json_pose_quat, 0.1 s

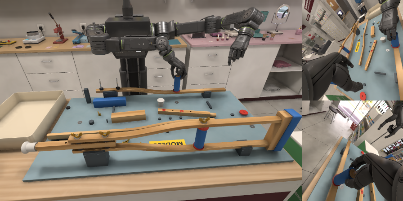R 382 264 150, 1 -1 -100, 26 97 -1, 27, tips 12 19 105, 20 59 105, 6 59 105, -8 36 47, -18 35 43. L 474 497 263, 0 0 -100, -71 70 0, 32, tips 13 -8 105, 13 -69 105, 5 -37 62, -8 -34 55, -18 -33 50. Base. Camera 1205 67 551, -83 5 -55, 7 100 -1
{"right": {"position": [0.382, 0.264, 0.150], "rotation": [0.007, 0.130, 0.991, -0.006], "gripper": 0.027, "thumb": [0.012, 0.019, 0.105], "index": [0.020, 0.059, 0.105], "middle": [0.006, 0.059, 0.105], "ring": [-0.008, 0.036, 0.047], "little": [-0.018, 0.035, 0.043]}, "left": {"position": [0.474, 0.497, 0.263], "rotation": [0.001, -0.385, 0.923, -0.002], "gripper": 0.032, "thumb": [0.013, -0.008, 0.105], "index": [0.013, -0.069, 0.105], "middle": [0.005, -0.037, 0.062], "ring": [-0.008, -0.034, 0.055], "little": [-0.018, -0.033, 0.050]}, "base": [0.000, 0.000, 0.000]}

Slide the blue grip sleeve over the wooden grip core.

{"right": {"position": [0.382, 0.264, 0.149], "index": [0.020, 0.060, 0.105], "middle": [0.006, 0.060, 0.105], "ring": [-0.009, 0.036, 0.047]}, "left": {"gripper": 0.033, "ring": [-0.008, -0.034, 0.056]}}
